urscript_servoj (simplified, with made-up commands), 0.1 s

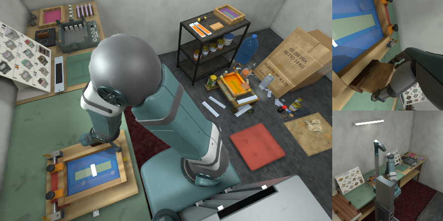R joints -52 26 136 -27 -51, 360 363 86, 55 -5 -84, -1 100 -7, 59, tips 15 -2 125, 16 100 125, 6 45 63. Torso joints 695. Base. Camera 3 150 766, 47 -18 -87, -35 -94 0
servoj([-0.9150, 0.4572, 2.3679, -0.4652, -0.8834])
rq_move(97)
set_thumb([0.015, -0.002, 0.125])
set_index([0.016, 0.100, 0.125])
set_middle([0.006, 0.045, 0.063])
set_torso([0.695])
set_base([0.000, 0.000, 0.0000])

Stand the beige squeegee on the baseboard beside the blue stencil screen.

servoj([-0.9179, 0.4691, 2.3768, -0.4979, -0.8809])
rq_move(137)
set_thumb([0.016, 0.032, 0.124])
set_index([0.016, 0.068, 0.128])
set_middle([0.006, 0.044, 0.064])
set_base([0.000, 0.000, -0.0002])
